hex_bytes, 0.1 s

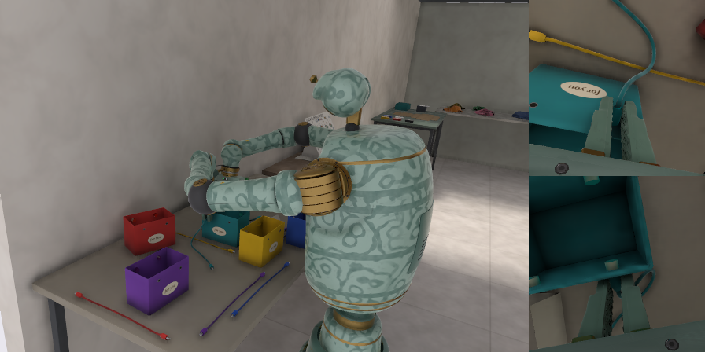R -112 591 1404, -8 99 -15, -90 0 44, 11. L -166 591 1294, 7 99 15, -90 0 44, 11. Base. Camera 688, 2 31 95, 100 -6 0

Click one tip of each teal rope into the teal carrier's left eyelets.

7DA8038047FA7E4801FFF81D800805808816801FF3800800800
